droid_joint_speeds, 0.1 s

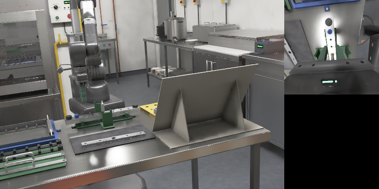R joints 21 26 95 0 59 -100, 437 -214 134, 0 0 -100, -98 19 0, 28. Torso joints 470. Base. Camera 1858 -686 524, -85 47 -26, 50 86 -8

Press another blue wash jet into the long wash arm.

[-0.54, -0.14, 0.20, -0.01, -0.07, 0.54, 0.68, 0.000, 0.000, 0.000, 0.00]
